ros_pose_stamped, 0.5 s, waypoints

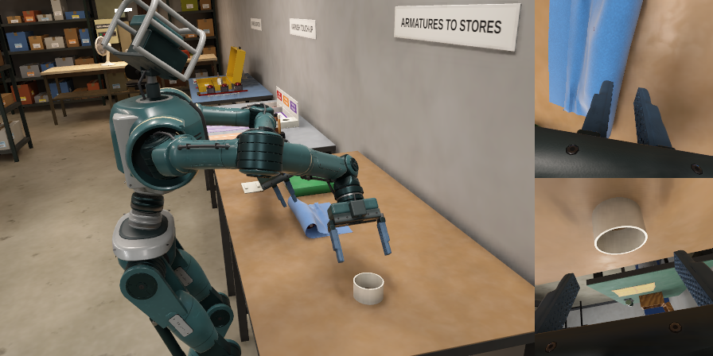R 470 -436 94, 0 -67 -74, 100 0 0, 100. L 378 -67 82, 34 -1 -94, -94 0 -34, 24. Base. Camera 131 -1278 633, 14 92 -36, 98 -18 -6
right_pose: {position: {x: 0.4698, y: -0.4361, z: 0.0943}, orientation: {x: 0.659, y: 0.660, z: -0.253, w: 0.256}}
right_gripper: {position: 0.1004}
left_pose: {position: {x: 0.3784, y: -0.0675, z: 0.0822}, orientation: {x: -0.697, y: 0.696, z: -0.127, w: 0.119}}
left_gripper: {position: 0.0238}
base: {forward: 0.0000, left: 0.0000, turn_left: 0.000}

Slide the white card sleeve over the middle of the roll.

right_pose: {position: {x: 0.4694, y: -0.4468, z: 0.0672}, orientation: {x: 0.658, y: 0.661, z: -0.253, w: 0.256}}
left_pose: {position: {x: 0.3773, y: -0.0648, z: 0.0456}, orientation: {x: -0.700, y: 0.693, z: -0.126, w: 0.120}}
base: {forward: -0.0001, left: -0.0002, turn_left: 0.000}
